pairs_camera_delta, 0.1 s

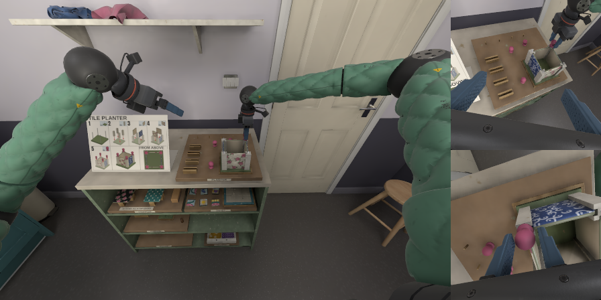R 108 -79 845, 0 79 61, -4 61 -79, 35. L -194 -136 523, 41 15 90, 84 31 -44, 110. Base. Camera 622, 0 -79 -61

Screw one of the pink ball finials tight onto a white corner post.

R: position x=+0 y=+1 z=+1 rotation rx=+0.0 ry=-16.8 rz=-12.9 grip=+6 | L: position x=+0 y=+0 z=+0 rotation rx=+0.0 ry=+0.0 rz=-0.1 | base forward=+0 left=+0 turn_left=+0.0
